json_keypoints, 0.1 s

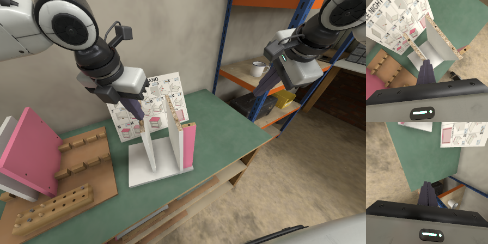R 460 -361 362, 46 -14 -87, 88 -3 47, 0. L 485 27 326, 31 -16 -94, -47 -88 0, 0. Base. Head -15 43. Camera 150 -21 591, 70 -19 -69, -26 -97 0
{"right": {"points": [404.1, -343.8, 467.3, 450.9, -360.7, 357.6, 468.6, -361.3, 367.1]}, "left": {"points": [448.5, 46.5, 439.1, 480.6, 18.5, 326.5, 490.0, 36.1, 326.5]}, "base": [0.0, 0.0, 0.000], "head": [-0.260, 0.758]}

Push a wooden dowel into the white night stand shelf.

{"right": {"points": [404.1, -343.7, 467.0, 448.8, -360.5, 356.2, 470.8, -361.4, 368.0]}, "left": {"points": [448.6, 46.4, 429.0, 480.6, 18.4, 316.4, 490.0, 36.1, 316.4]}, "base": [0.1, -0.1, 0.000]}
